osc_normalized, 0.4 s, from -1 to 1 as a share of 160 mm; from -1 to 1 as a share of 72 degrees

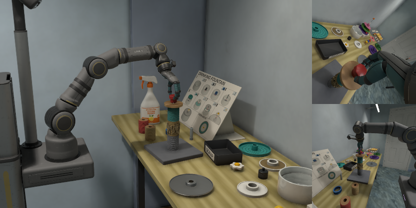R 561 -5 278, 0 0 -100, 20 -98 0, 34, tips 13 16 105, 17 63 106, 3 62 105. Base. Camera -49 -1522 722, 31 91 -28, 94 -33 0

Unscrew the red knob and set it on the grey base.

[-0.004, -0.004, 0.009, -0.001, 0.001, 0.389, 0.57, 0.005, 0.084, -0.035, 0.000, -0.035, -0.023, 0.005, 0.007, -0.011, 0.000, 0.000, 0.000]
